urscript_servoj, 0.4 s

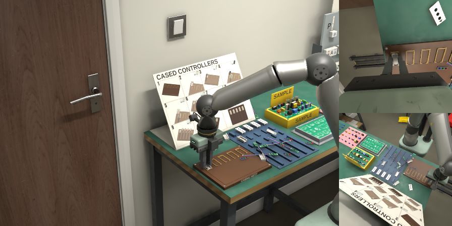R joints -24 22 21 98 -9 61 48, 423 331 23, 0 0 -100, 1 -100 0, 16. Torso joints 283. Camera -548 1130 857, 74 -50 -45, -56 -83 -2
servoj([-0.4185, 0.3909, 0.3730, 1.7114, -0.1555, 1.0654, 0.8340])
rq_move(218)
set_torso([0.283])

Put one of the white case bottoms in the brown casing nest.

servoj([-0.4181, 0.3890, 0.3733, 1.7097, -0.1546, 1.0688, 0.8334])
rq_move(194)
